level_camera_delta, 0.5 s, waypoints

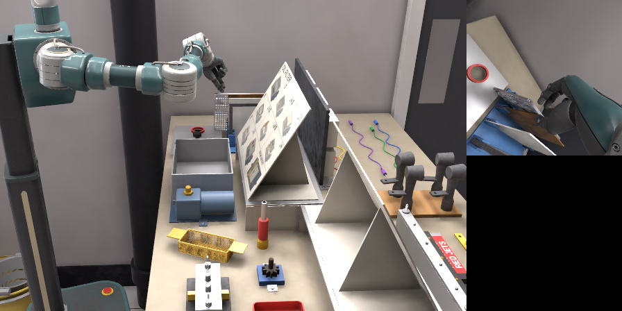R -40 618 1806, 51 86 1, -7 3 100, 18, tips 15 30 124, 23 63 125, 6 64 126, -10 40 66, -21 39 60. Base. Camera 810, 0 44 90, 100 -1 0

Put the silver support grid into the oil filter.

R499537517495501499501t500500500r500501499l500500500 B500500500
